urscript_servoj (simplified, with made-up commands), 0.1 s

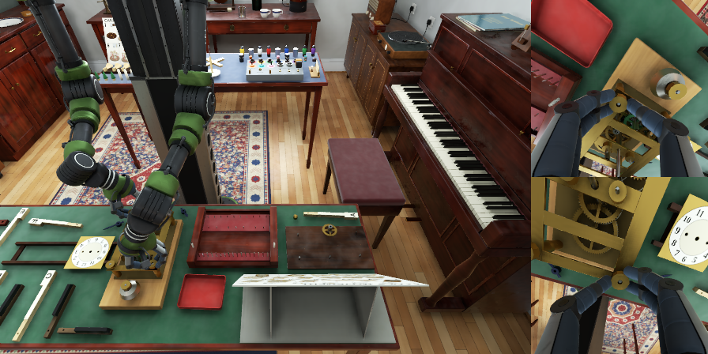R joints -17 -4 91 39 -92 82, 391 -53 906, 1 0 -100, 41 -91 1, 15, tips 0 -18 145, 12 14 147, -12 14 146. L joints -11 17 65 35 -60 117, 582 68 907, -1 1 -100, 46 -89 -2, 14, tips 0 17 144, 12 -14 146, -12 -15 146. Torso joints 817. Base. Camera 980 401 1655, -71 0 -71, 1 100 -1
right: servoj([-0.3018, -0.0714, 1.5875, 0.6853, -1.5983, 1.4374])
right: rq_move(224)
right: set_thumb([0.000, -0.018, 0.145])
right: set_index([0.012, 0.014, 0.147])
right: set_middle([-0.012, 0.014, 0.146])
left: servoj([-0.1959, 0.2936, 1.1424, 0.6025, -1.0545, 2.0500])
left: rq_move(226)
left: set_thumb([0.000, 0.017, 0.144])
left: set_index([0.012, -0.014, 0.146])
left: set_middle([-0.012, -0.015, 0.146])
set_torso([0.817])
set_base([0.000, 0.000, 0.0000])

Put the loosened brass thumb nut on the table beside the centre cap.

right: servoj([-0.3314, 0.0223, 1.4857, 0.5905, -1.8954, 1.0313])
right: rq_move(255)
right: set_thumb([0.000, -0.007, 0.141])
right: set_index([0.012, 0.005, 0.143])
right: set_middle([-0.012, 0.007, 0.144])
left: servoj([-0.2598, 0.2184, 1.2482, 0.2462, -0.7999, 2.7555])
left: rq_move(255)
left: set_thumb([0.000, 0.005, 0.140])
left: set_index([0.012, -0.007, 0.143])
left: set_middle([-0.012, -0.005, 0.142])
set_base([0.000, 0.000, 0.0001])
